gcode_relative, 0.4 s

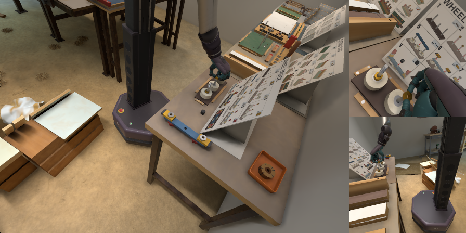R 462 102 895, 0 0 -100, 87 50 0, 6, tips 18 32 106, 18 61 108, 6 44 64, -10 42 58, -22 41 52. Base. Camera 790 -553 1412, -39 49 -78, 62 77 17

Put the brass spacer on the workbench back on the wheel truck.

G91 G1 X0.3 Y-0.6 Z-3.7 A0.0 B0.0 C0.0 S0.0
